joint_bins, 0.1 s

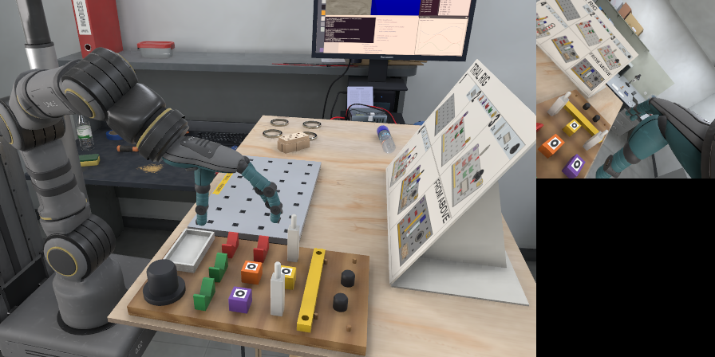R joints 3 -12 -27 86 22 60 -35, 433 -156 163, 24 0 -97, 97 0 24, 81, tips 13 -10 103, 18 89 104, 3 90 105. Torso joints 509. Base. Camera 576 -590 438, -21 87 -44, 97 23 -1

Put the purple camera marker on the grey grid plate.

128 126 128 132 128 125 127 243 128 132 128 128 124 128 128 124 128 128 128 128 128
